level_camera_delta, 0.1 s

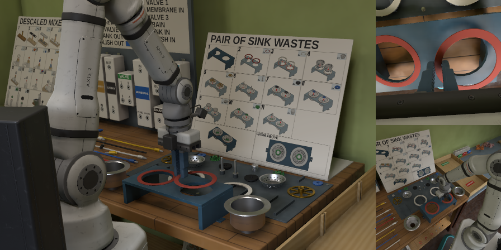R -44 515 1260, 0 100 0, 76 0 -65, 12. Camera 618, -1 29 96, 100 5 0

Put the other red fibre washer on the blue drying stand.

R500516501500500500496
